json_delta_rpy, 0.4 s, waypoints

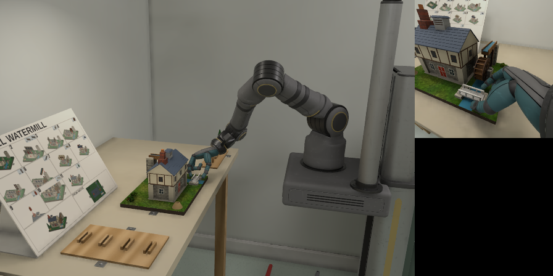R 474 80 29, 0 67 -74, 100 0 1, 20, tips 13 17 104, 13 62 105, 6 37 59. Base. Camera 115 1315 566, 24 -92 -30, -97 -26 1

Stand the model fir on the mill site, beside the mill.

{"arm": {"position": {"x": 0.1, "y": -4.4, "z": 4.7}, "grip": 0.26, "thumb": {"thumb_x": -0.4, "thumb_y": -2.7, "thumb_z": 0.0}, "index": {"index_x": 0.1, "index_y": 1.9, "index_z": 0.0}, "middle": {"middle_x": -0.8, "middle_y": 0.1, "middle_z": 3.2}}, "base": {"forward": 0.1, "left": -0.1, "turn_left": 0.0}}
